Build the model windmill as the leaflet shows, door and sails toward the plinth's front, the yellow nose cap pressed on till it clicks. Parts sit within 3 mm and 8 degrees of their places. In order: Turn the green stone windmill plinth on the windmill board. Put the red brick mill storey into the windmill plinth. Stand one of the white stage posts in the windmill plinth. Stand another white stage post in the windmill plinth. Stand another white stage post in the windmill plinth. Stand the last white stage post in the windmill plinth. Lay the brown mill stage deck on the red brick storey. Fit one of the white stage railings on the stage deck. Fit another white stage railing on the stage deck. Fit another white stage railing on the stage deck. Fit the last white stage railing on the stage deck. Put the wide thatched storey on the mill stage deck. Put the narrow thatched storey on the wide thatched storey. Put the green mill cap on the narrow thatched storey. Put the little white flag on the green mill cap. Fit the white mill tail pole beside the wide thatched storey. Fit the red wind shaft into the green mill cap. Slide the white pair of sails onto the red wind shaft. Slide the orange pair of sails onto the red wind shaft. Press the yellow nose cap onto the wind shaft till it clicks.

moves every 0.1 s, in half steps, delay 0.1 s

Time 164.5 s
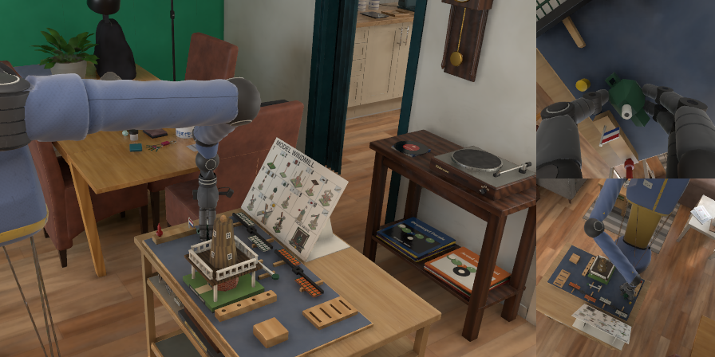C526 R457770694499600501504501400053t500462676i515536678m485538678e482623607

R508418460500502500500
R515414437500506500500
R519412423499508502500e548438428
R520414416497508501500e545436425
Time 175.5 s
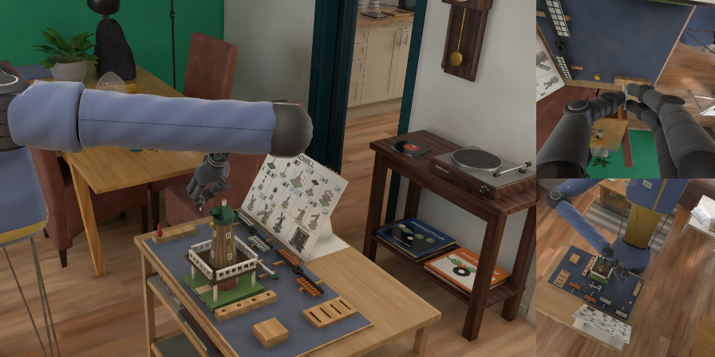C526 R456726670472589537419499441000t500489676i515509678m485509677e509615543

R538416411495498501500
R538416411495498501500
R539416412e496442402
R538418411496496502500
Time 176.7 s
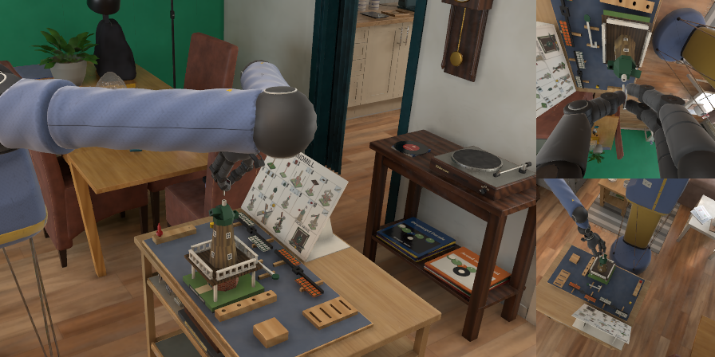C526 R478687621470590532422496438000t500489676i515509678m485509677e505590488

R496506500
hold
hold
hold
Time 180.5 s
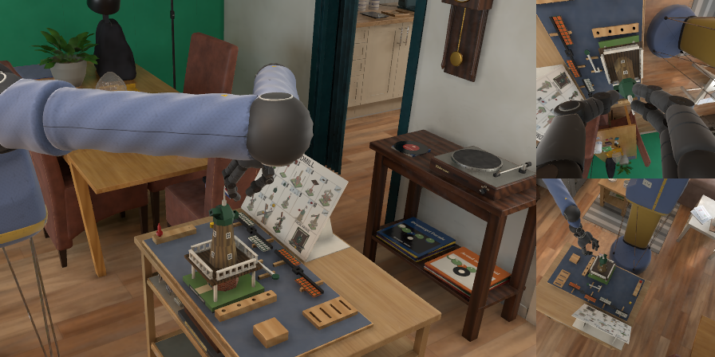C526 R490689610473592527408483466019t500478676i515520678m485520678e503590481

R548608524476560504500
R547612531477562503500
R543614529478562501500
R545614527479562499500e517554569
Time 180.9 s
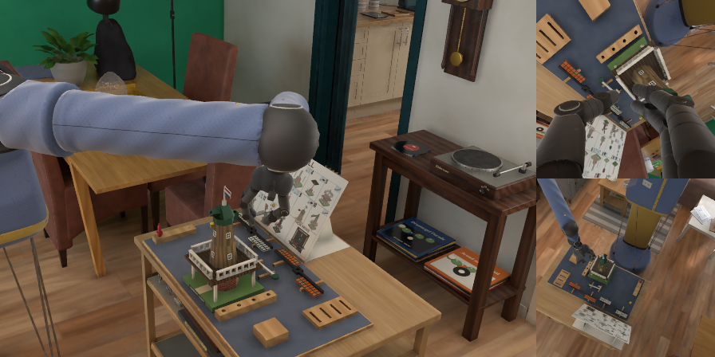C526 R502713614479596521404476513019t500478676i515520678m485520678e507598491

R545612527480562498500e512554573
R545612530483564497500e508560568
R543616529484564495500e505566569
R543618529485562493500e502574571
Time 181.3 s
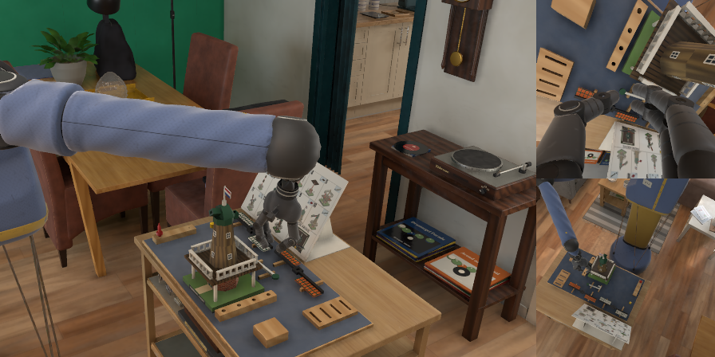C526 R513738620486598514421480558019t500478676i515520678m485520678e510609506

R540606526490556494500e498570564
R530598520491546495500e495564555
R514578511496526495500e494550536
R501548505e496532519
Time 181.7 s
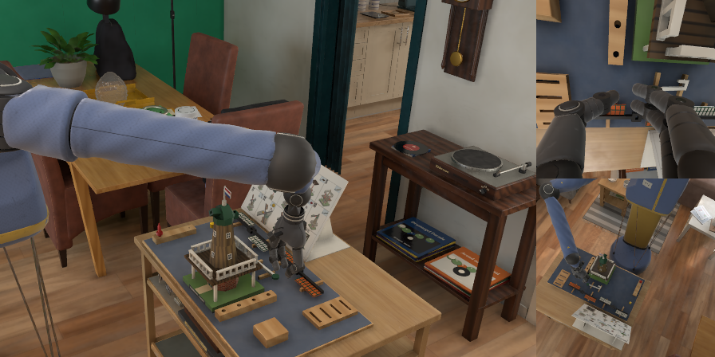C526 R521761624492599509447488584019t500478676i515520678m485520678e510623520

R496522502e497522510
R495506501501500498500e498512503
hold
hold
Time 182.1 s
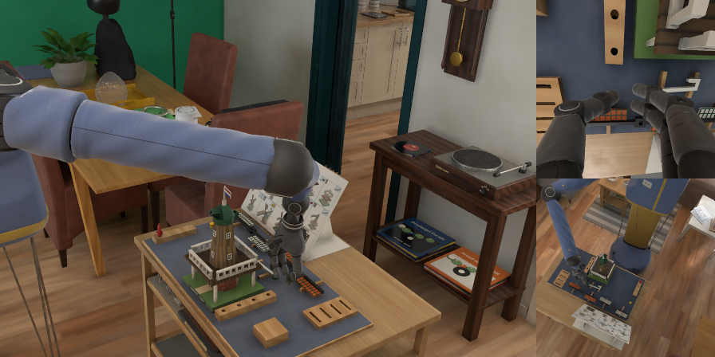C526 R521766624493599510448488585019t500478676i515520678m485520678e509627522

hold
hold
R497504501
R497512501
R496526502
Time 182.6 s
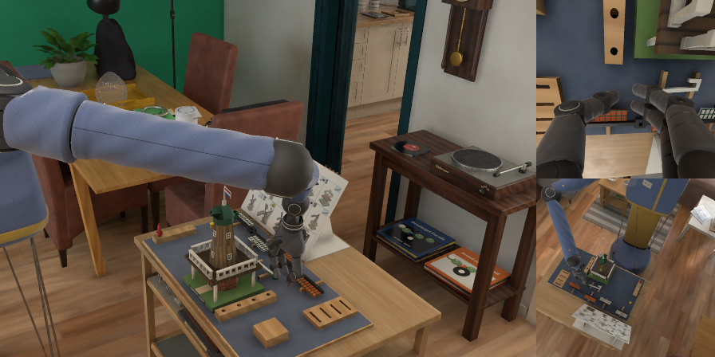C526 R521767625493599510448488585019t500478676i515520678m485520678e509628523

R495534504
R491528511
R486514520
R484504523
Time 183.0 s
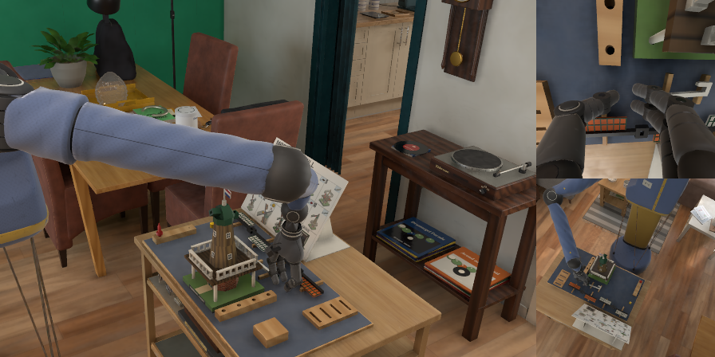C526 R520773626493599510448488585019t500478676i515520678m485520678e508632525

R483500525
R482496526
R481494524
R486484515
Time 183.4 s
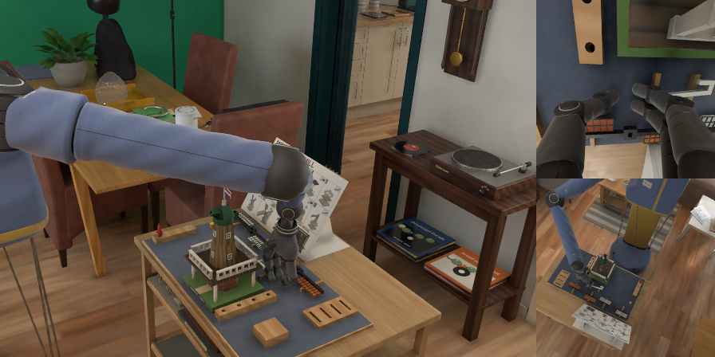C526 R517774631493599510448488585019t500478676i515520678m485520678e508634529

R493474508498502499500e502486508
R494472506496516502500e502488513
R489476510493534503500
R486484520491552504500
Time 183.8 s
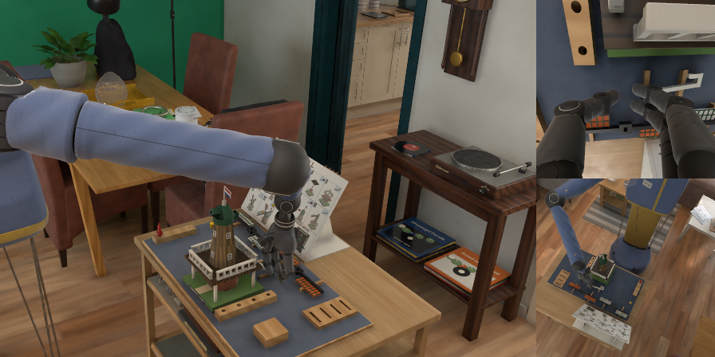C526 R515769634493599509455489589019t500478676i515520678m485520678e508631531

R482492526487566506500
R480496530487572506500
R480498530486572503500e488526547
R480496530487572502500e489522549
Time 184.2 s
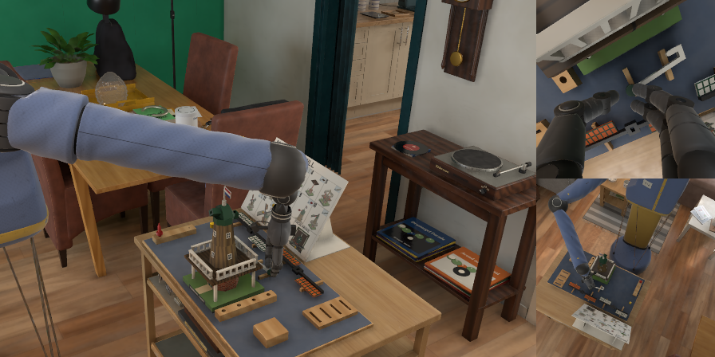C526 R512768639492600503503497600019t500478676i515520678m485520678e507636538

R478496529486574501500e487524553
R481496528486572501500
R481496528487570499500e488512551
R483498525487562499500e490494555
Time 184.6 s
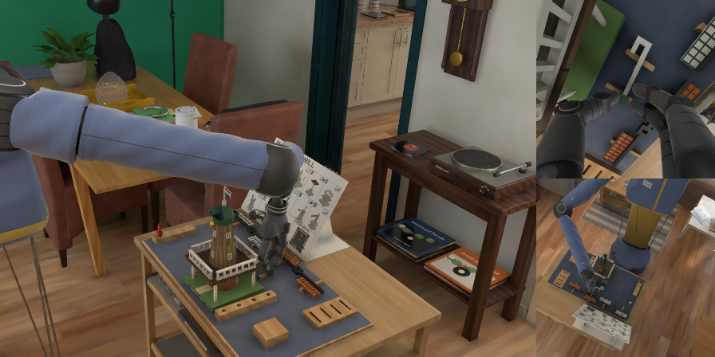C526 R508768645490599498554508584019t500478676i515520678m485520678e504640547

R486498520489550498500e491496546
R490496513494534499500e494500529
R491496506497520498500e497498521
R495496504498510499500e498496515
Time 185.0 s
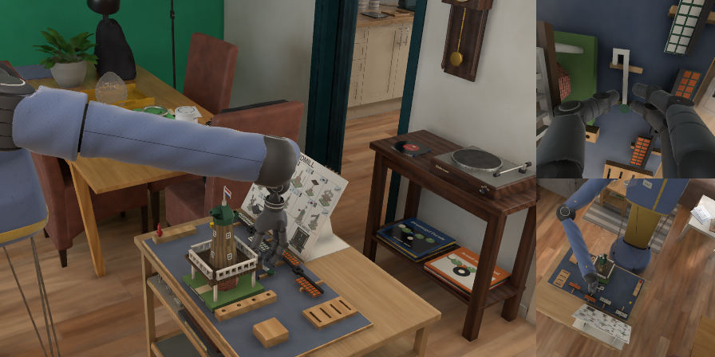C526 R506768649489599494578513561019t500478676i515520678m485520678e503639555

hold
hold
hold
R495510497500492500500
R494522494501484498500
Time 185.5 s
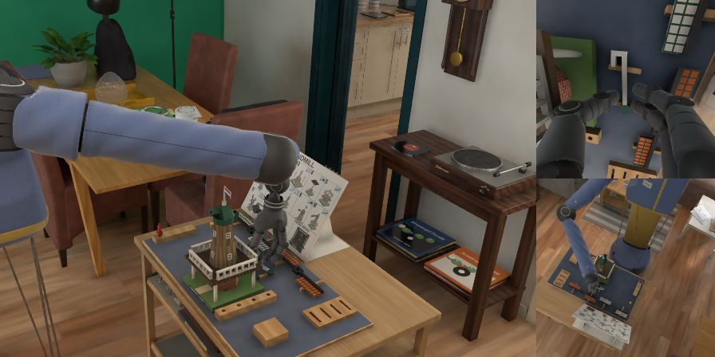C526 R506768649489599494580513559019t500478676i515520678m485520678e503638557

R493526496501488498500
R496520500
R497510501
hold
